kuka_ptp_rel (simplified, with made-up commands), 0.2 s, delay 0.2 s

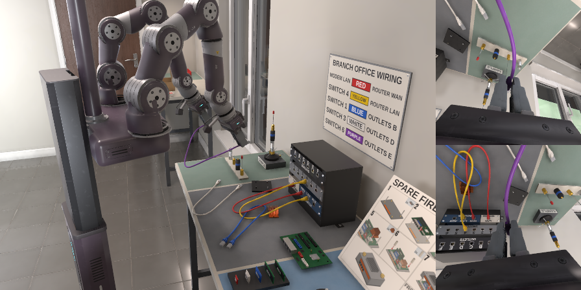R joints -11 26 24 127 12 -25 -2, 428 -138 246, 48 0 -88, 0 100 0, 12. L joints -12 8 51 109 21 -17 -9, 431 133 250, 48 0 -87, 0 100 0, 12. Torso joints 917. Base. Camera -267 -1160 735, 46 80 -38, 86 -51 -2

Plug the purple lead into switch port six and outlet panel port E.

R: PTP_REL {A1 -0.22, A2 -0.12, A3 0.01, A4 0.18, A5 0.29, A6 -0.12, A7 -0.08}
R: GRIP(0.3)
L: PTP_REL {A1 0.13, A2 -0.28, A3 0.22, A4 0.12, A5 -0.39, A6 -0.09, A7 0.29}
L: GRIP(0.0)
SET_base({forward 20.5, left -47.6, turn_left -0.17})
